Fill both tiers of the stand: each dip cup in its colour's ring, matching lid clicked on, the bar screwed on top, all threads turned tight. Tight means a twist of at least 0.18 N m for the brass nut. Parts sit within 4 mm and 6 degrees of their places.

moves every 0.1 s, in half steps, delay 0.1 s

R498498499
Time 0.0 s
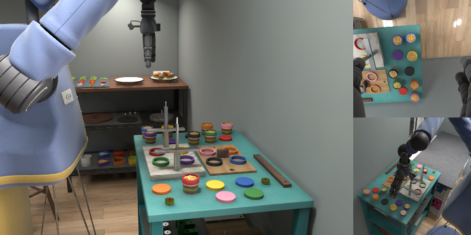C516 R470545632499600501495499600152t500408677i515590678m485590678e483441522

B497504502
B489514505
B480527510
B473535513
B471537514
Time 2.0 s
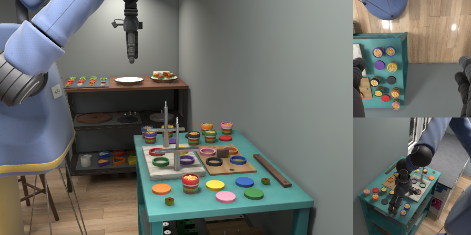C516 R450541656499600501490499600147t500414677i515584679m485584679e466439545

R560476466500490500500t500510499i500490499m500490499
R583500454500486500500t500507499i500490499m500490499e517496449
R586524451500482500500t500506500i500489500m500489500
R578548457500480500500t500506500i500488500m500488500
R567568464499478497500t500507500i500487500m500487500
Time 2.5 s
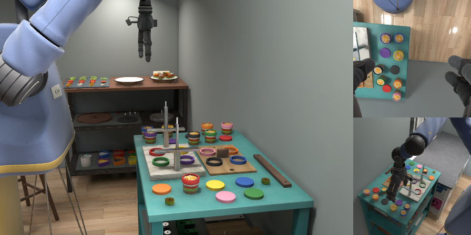C516 R470544645499600501476499597117t500427677i515567678m485567678e472440533

R551584473499476497500t500508500i500488500m500488500e541532486
R536594481501476498500t500508500i500488500m500488500e540538495
R529600484501478498500t500508500i500488500m500488500e542544500
R524604485501476498500t500509500i500488500m500488500e542548506
R523602487501476498500t500509500i500495500m500495500e542548508
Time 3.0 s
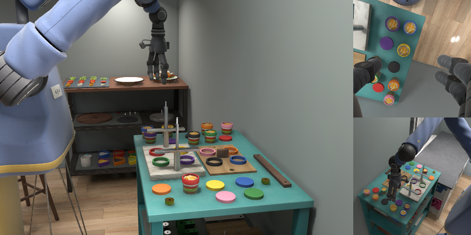C516 R481570639499600500456499590086t500439677i515548678m485548678e483451532

R523602489500478500500t500510500i500495500m500495500e539550509
R523604487500478500500t500509500e537552510
R523604487501478498500i500499500m500499500e536554512
R521600488501480498500t500508499i500492499m500492499e536554512
R518592489501484498500t500503500i500499500m500499500e532550511
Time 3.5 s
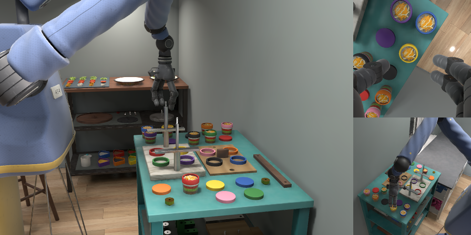C516 R488598635499600500438500579068t500452677i515543678m485543678e492464535

R515570493501488498500t500504500i500497500m500497500e525540508
R510544495501492498500i500502500m500502500e518528504
R503520497i500502500m500502500e510516501
Re504506499
R497498501
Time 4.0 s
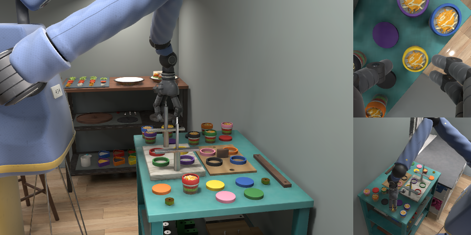C516 R490610634500600500433500575064t500456677i515542678m485542678e496470537

hold
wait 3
R495496502
hold
hold
hold
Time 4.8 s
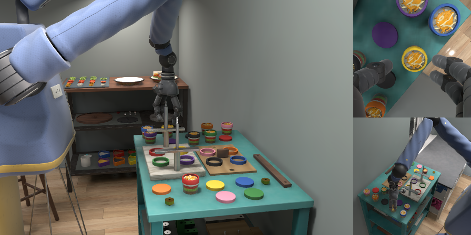C516 R490610634500600500433500575064t500456677i515542678m485542678e496470537

R497514503
R496528505
R496538505502500501500
R497536503t500504500i500496500m500496500
R496530499500500500500t500505500i500495500m500495500e508520509
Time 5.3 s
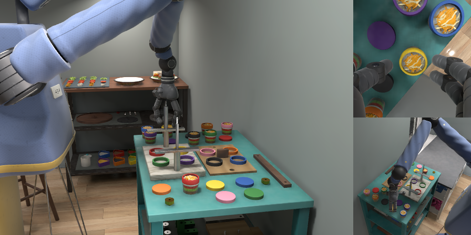C516 R490616635500600501433499575064t500456677i515542678m485542678e498475539

R496520499t500505500
R497508501t500505500i500495500m500495500
Rt500505500i500495500m500495500
Rt500505500
Rt500505500i500495500m500495500
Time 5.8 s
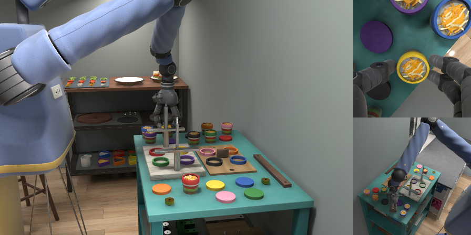C516 R489620635500600501433499575049t500464677i515535678m485535678e499477540

Rt500501500i500495500m500495500
Rm500501500
R497496501t500504499i500499500m500499500
R498482499t500508498i500498499m500496499
R499462497t500511497i500495498m500493498
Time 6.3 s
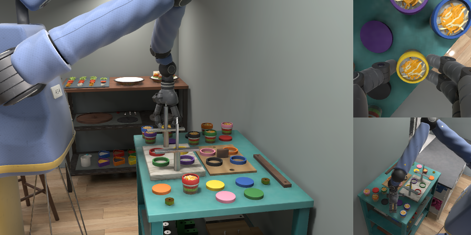C516 R489619635499600501433499575045t500466677i515533678m485534678e498476539

R502438488
R503420473t500509498i500493498m500492498e483450456
R507410462e479442442
R507408454i500494499m500493499e478444435
R510408451e477446431
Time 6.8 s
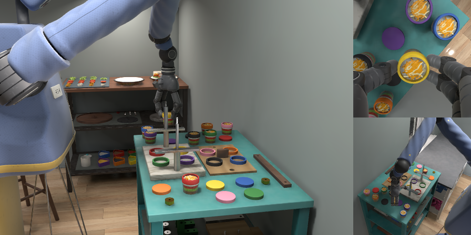C516 R491598627500600501433499575043t500467676i515532677m485533678e493462526

R510408451499498502500e474448432
R512408447497490501500e470448433
R510414444497480501500e466450433
R511422438497472501500e464452431
R514428429497468501500e464454426
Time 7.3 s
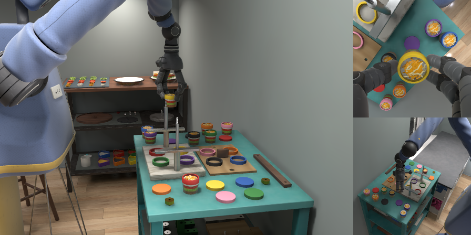C516 R495575611499600501424499565043t500467676i515532678m485533678e485448507

R517442419498466499500e466462421
R520458412498464499500e468472419
R520478412497464501500e475482424
R520496410497464501500e481490426
R518518415497466501500e490502435
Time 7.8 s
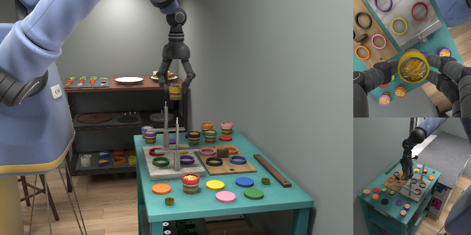C516 R500567587499600501407499537043t500467676i515532678m485533678e476441485

R515538425498466499500e502512446
R514562441498464499500e516522465
R508580458498464499500e528532486
R503592480498466499500e539540505
R499598491498468499500e544544519
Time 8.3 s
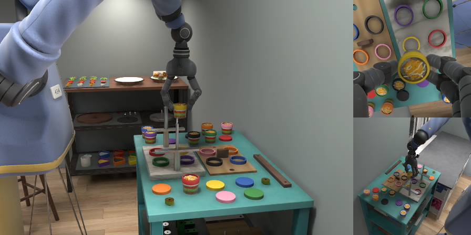C516 R504585573499600500400499505043t500467676i515532678m485533678e481447477

R498596499498470499500e547546524
R497586501500474500500e543544523
R497564501500482500500
R497542501501488498500
R496520501
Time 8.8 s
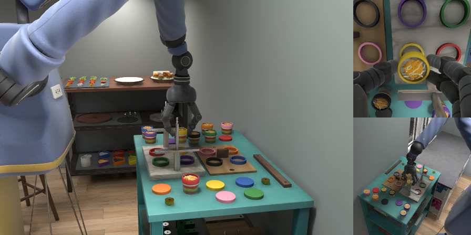C516 R504606572499600499401499484043t500467676i515532678m485533678e491457483

hold
R497496501500500500500
hold
R499498502
R501508503504500501500
